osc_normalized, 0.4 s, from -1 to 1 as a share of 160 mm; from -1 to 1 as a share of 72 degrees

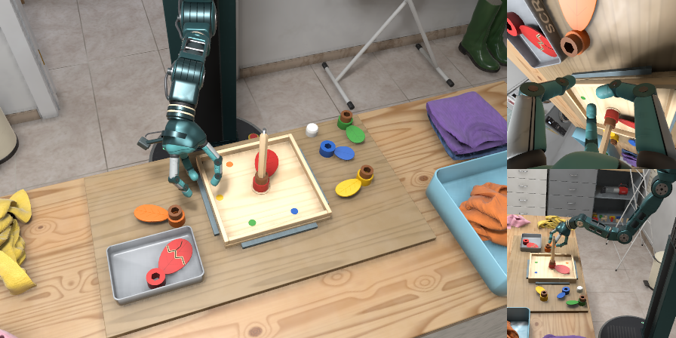R 624 -83 94, 44 17 -88, -70 68 -22, 44, tips 0 -37 152, 14 8 137, -32 18 153. Camera 1278 -95 966, -61 13 -78, 18 98 3

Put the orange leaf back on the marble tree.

[0.188, -0.346, -0.064, -0.009, -0.008, -0.107, 0.40, 0.000, 0.000, 0.000, 0.000, 0.000, 0.000, 0.000, 0.000, 0.000]
